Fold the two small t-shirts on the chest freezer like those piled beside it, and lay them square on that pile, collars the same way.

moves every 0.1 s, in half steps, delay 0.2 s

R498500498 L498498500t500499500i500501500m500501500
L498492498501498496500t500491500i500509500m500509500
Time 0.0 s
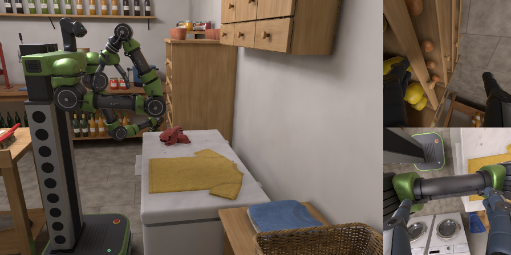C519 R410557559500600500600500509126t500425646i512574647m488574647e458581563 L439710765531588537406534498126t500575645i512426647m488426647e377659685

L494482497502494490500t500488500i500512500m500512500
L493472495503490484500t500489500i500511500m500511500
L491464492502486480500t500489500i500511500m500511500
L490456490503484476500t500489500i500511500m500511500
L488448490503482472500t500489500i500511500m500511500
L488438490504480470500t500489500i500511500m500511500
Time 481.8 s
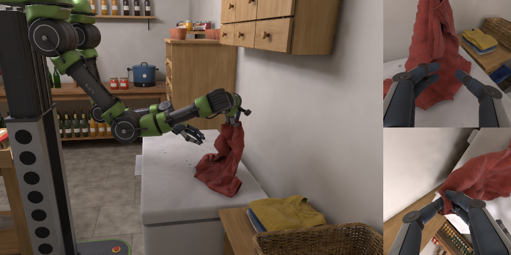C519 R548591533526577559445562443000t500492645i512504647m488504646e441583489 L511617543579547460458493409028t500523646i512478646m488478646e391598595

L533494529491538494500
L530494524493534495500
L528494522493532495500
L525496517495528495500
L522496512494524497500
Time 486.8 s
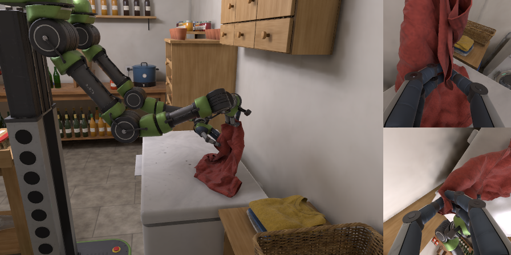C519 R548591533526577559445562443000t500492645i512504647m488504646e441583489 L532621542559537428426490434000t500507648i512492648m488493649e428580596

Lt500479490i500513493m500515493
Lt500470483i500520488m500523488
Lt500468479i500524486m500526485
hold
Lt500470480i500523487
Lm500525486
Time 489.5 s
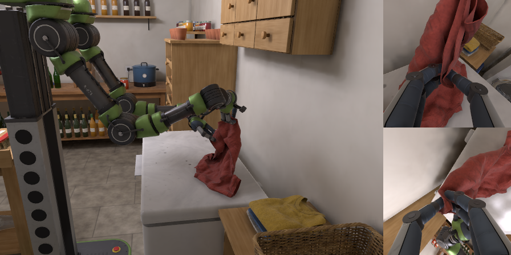C519 R543587532527578556445560443000t500492645i512504647m488504646e437585489 L526616549564545438442475422000t500504646i512494647m488495648e413590598

R476484499496502499500 L484466540496478520500
R476484499496502499500 L486462542499482516500
R476484499496502499500 L487458544506486513500
R474484497 L489454545512490510500
R474484497496502499500 L491450547515494507500
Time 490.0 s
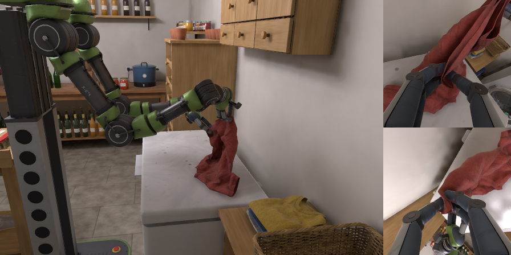C519 R539585532528579554444559442000t500492645i512503647m488504646e435587490 L523611557566552446457467416000t500504646i512494647m488495647e407593599

R476484497 L491446547517496505500
R476484497496502499500 L491442547517496505500
R476486497 L493438548517496505500
R476486497 L493436548515498505500
R478486498498502500500 L493438546515498505500
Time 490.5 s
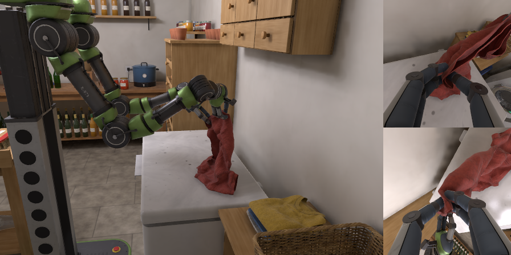C519 R534582531529581551444558441000t500492645i512503647m488504646e432589490 L521600567565561455463474411000t500504646i512494647m488496647e408592601

R480486498 L492438543513498505500
R482488499496502499500 L492440541513496505500
R482488497 L492444539511496504500
R484490497 L495446538512498502500
R485490495 L495450536510498502500
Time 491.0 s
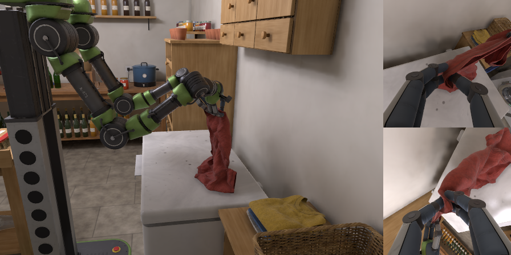C519 R530579531530581550443557441000t500492645i512503647m488504646e430590490 L520587576564567463466482408000t500504646i512494647m488496647e414590604

R487492493498502500500 L496456534510498502500
L495470526
hold
hold
hold
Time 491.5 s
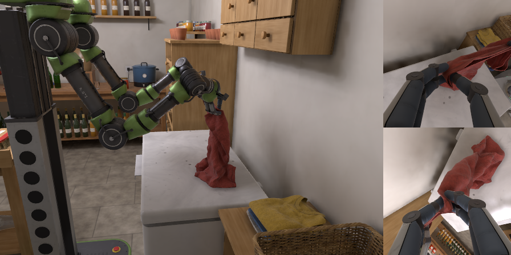C519 R528578531530582549443557441000t500491645i512503647m488504646e429590490 L520579581563571468466487407000t500505646i512495647m488496647e418587605

hold
hold
hold
R493488493 L490488508
R485480493500500498500 L482480509
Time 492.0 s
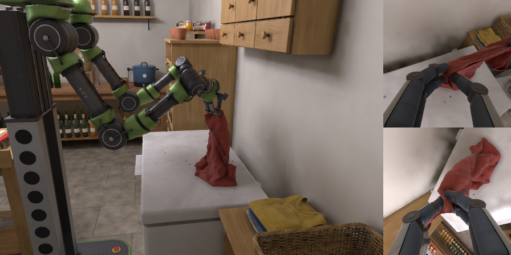C519 R528578531530582549443557441000t500491645i512503647m488504646e429590491 L520579582563571468466488407000t500505646i512495647m488496647e418587605

R477470494 L474470509
R471466494503500496500 L470466508500500498500
R466460496 L464462507501500496500
R462458495503500496500 L460460507
R458458496503498496500 L456458508499500496500
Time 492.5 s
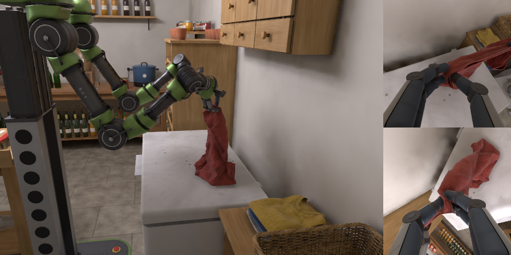C519 R524574532531581550444558441000t500491645i512503647m488504646e427591491 L516574582563571468466488407000t500505646i512495647m488496647e417587606

R454458495503498496500 L451458509499500496500
R450460497503498496500 L449460509
R446462496503500496500 L446462508501500496500
R444468495503498496500 L442466507501500496500
R442472495505498497500 L440470507499500496500
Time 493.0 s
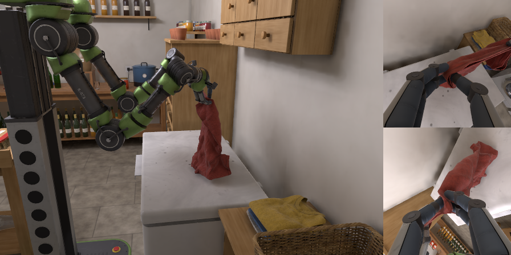C519 R516566533532579552446560442000t500491645i512503647m488504646e426592490 L509567582565569467465489407000t500505646i512495647m488496647e416588606

R440476495 L438476504499502496500
R438478494505498497500 L436480504499502496500
R438480494502496498500 L436482504499502496500
R438482492502496498500 L436482506497502495500
R440484493502496498500 L438486504
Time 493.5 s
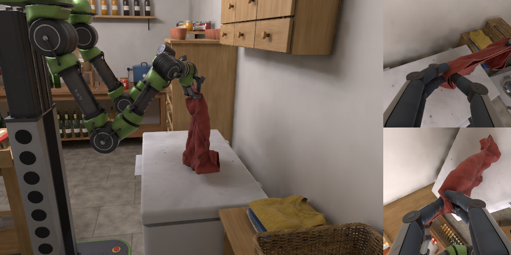C519 R505561533533577555448563443000t500492645i512503647m488504646e420594490 L497561582566567467464490407000t500505646i512495647m488496647e411591606

R442488493502496498500 L440488505498502498500
R447490492502496498500 L444492504498502498500
R449494492502496498500 L448492504498502498500
R455494491 L453496503498502498500
R459496492502498498500 L459496502498502498500
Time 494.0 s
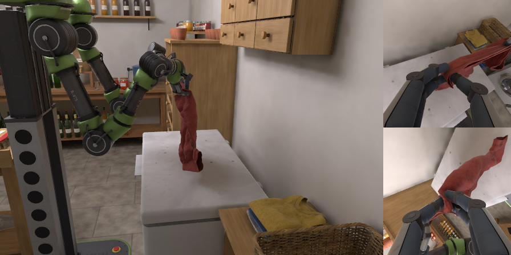C519 R492558533532575558451565443000t500492645i512503647m488504646e413596489 L484558582567565465462490408000t500505646i512495647m488496647e404594606

R473496493 L471498503
L483498505
hold
hold
hold
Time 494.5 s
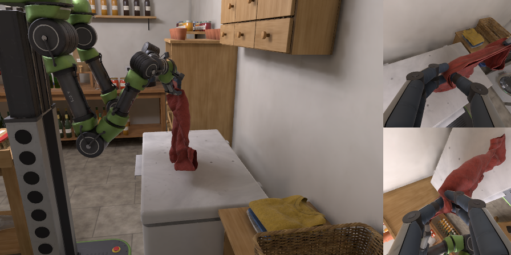C519 R486557533532574559452567443000t500492645i512503647m488504646e409597489 L478558582568564464461490409000t500505646i512495647m488496647e400595606

hold
hold
R499506494 L497506504
R501514494498500500500 L501514504
R505522497498500502500 L503522507500500502500
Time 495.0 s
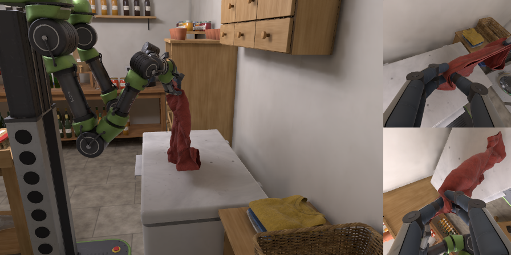C519 R486557533532574559452566443000t500492645i512503647m488504646e409597489 L478558582568564463461490409000t500505646i512495647m488496647e400595606

R507526497 L505526507502500502500
R509530498496502501500 L507530507
R511532498496502501500 L509532508502498502500
R512534500495502503500 L511534506502498502500
R514536501 L513536507501498504500
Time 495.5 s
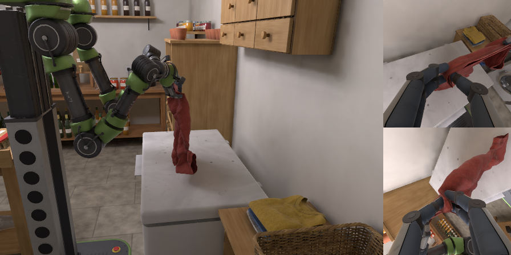C519 R487562533531575558451565442000t500492645i512503647m488504646e405598489 L479563583567565464460490409000t500505646i512495647m488496647e397596605

R516540499497502504500 L515540507
R518542499495500503500 L517542507501500504500
R522544500 L521544508
R524546501496502501500 L523546508501498504500
R530548502496502501500 L529548510
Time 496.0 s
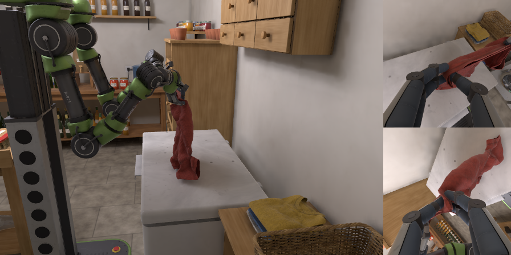C519 R490569534530577557449563441000t500492645i512503647m488504646e403599490 L482570583565567465461490408000t500505646i512495647m488496647e395597605

R534550502495504503500 L533550510499496504500
R542552504495504503500 L539552511499496504500
R548554505493504503500 L544554513499496506500
R554554504 L551556512499496506500
R556554505494502501500 L557556513499496506500
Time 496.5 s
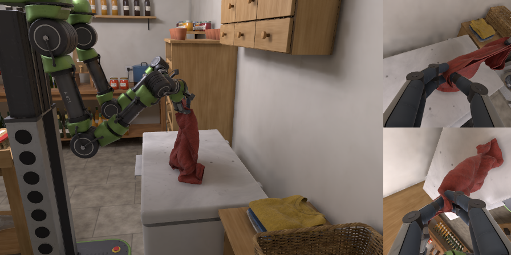C519 R497580536528579554447560440000t500492645i512503647m488504646e403599490 L490581585563569466463489408000t500505646i512495647m488496647e395597604

R560556505494504501500 L561556514499496504500
R564556504494504501500 L562556514501496504500
R566556505494504501500 L564556514501496504500
R566556505496504501500 L566556515501496506500
R566556505493504503500 L564556514499496506500
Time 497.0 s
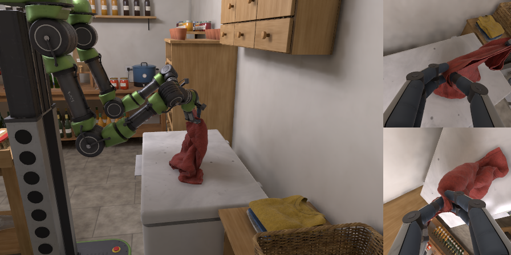C519 R508591538528582551445557439000t500492645i512503647m488504646e408598491 L500591587561572467465487407000t500505646i512495647m488496647e399596605

R566556505 L564556514499496506500
R564554504494504501500 L561554514499494504500
R560554503494504501500 L559554513499494506500
R558552503494504501500 L557552513499496506500
R555550502494502501500 L555550512500496508500
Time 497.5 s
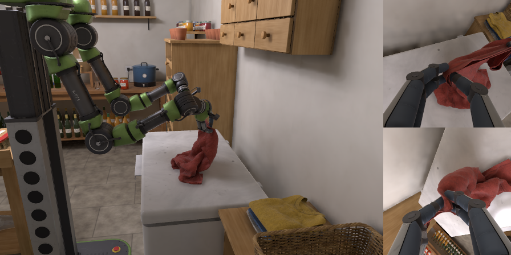C519 R522602540527584547443554438000t500492645i512503647m488504646e416595493 L514603589559574468467485407000t500505646i512495647m488496647e407593606

R553548502494502501500 L553548512500496510500
R553546502494502501500 L551546512500496510500
R551544502494502501500 L549544511498496510500
R549542501494504501500 L546542513498496510500
R545540500494504501500 L542540512498496508500
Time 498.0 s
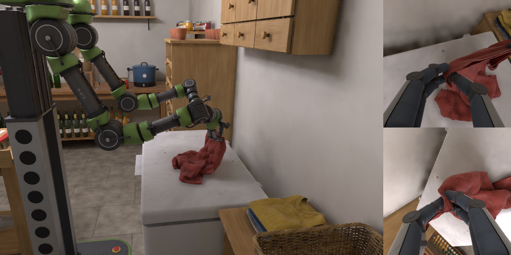C519 R533613542527586544442551437000t500492645i512503647m488504646e424592494 L526614591554578469470483406000t500505646i512495647m488496647e417588608

R543538500494504501500 L541536512498494508500
R541534500494502501500 L539534511500496508500m500523487
R539532499494502501500 L537532511500496508500
R535530499494502501500 L535532511501496506500
R533528498 L531530510499496506500
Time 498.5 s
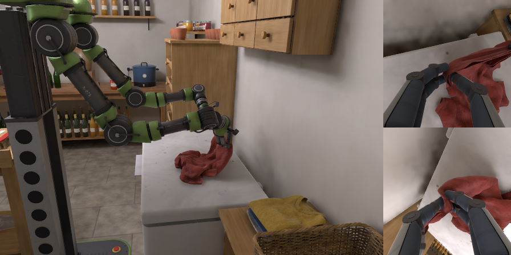C519 R542621544526588540440548436000t500492645i512503647m488504646e432588496 L535622592550581469474480406000t500505646i512495647m488496647e426581609

R529526497496502501500 L529526510499496506500
R527522497 L525522509
R517516495 L515514507499498504500
hold
R502502492498502500500
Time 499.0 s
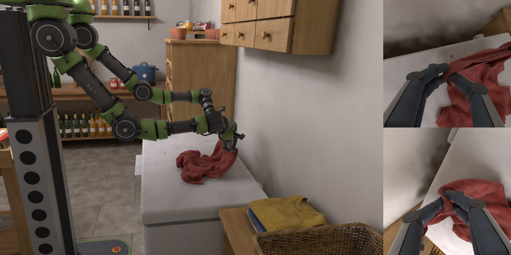C519 R550628545525589538439545435000t500491645i512503647m488504646e439583498 L542629593546583469476478405000t500505646i512495647m488496647e437572611

hold
hold
hold
R499502494 L499502506
R501514494e506512499 L499514506e504510503
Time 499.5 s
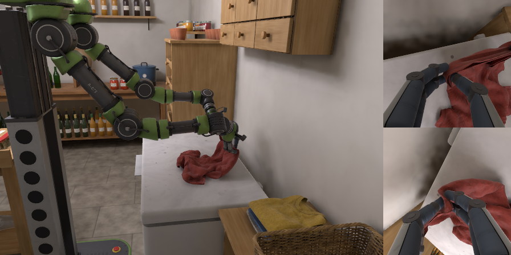C519 R550629545525589537438545435000t500491645i512503647m488504646e440583498 L543629593545583469476477406000t500505646i512495647m488496647e438571611

R499530494e506530499 L499530506e504530503
R500550492e506546499 L497550506e504546503
R500562492e506552499 L497564504e506550503
R500566492e506554499 L497566504e506550503
R500564492e506554499 L497562504e506550503
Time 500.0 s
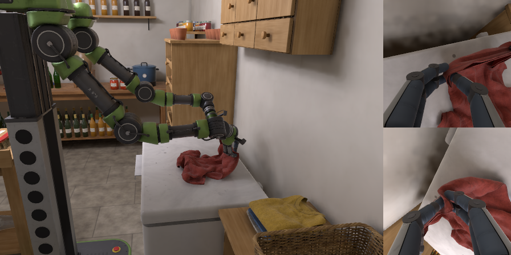C519 R550636545525589537438544435000t500491645i512503647m488504646e440590498 L543636593545583469476477406000t500505646i512495647m488496647e438577611

R499558494e504552499 L497558506e504552503
R499552494e504552499 L497552506e504552503
R499540494e504552499 L497540506e500554502
hold
hold
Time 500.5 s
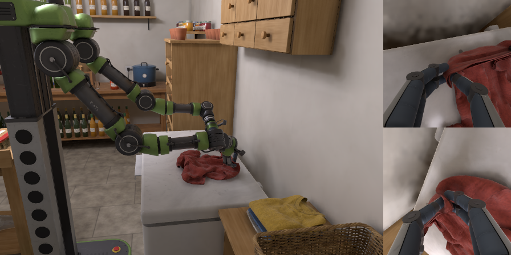C519 R550648545525589537438545435000t500492645i512503647m488504646e440601498 L543648593545583469476477405000t500505646i512495647m488496647e438589611

hold
hold
hold
R503500494498500498500t500523486i500482489m500484491 L501502506
R507500497t500504495i500501496m500502497 L505502507502498500500
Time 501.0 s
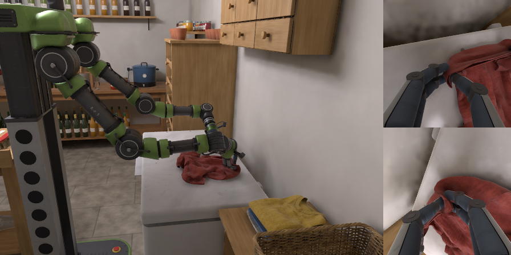C519 R550649545525589537438545435000t500491645i512503647m488504646e440604498 L543649593545583469476477406000t500505646i512495647m488496647e438592611

R509500498t500484499i500519499m500520500 L508502510
R510502500498500498500t500478501i500526500m500526501 L508502510502496500500
R511502504t500478501i500525501m500525501 L510502510
R513500509499498496500t500488501i500514501m500513501 L511502506
R514500511t500496500m500504500 L513502507502498500500
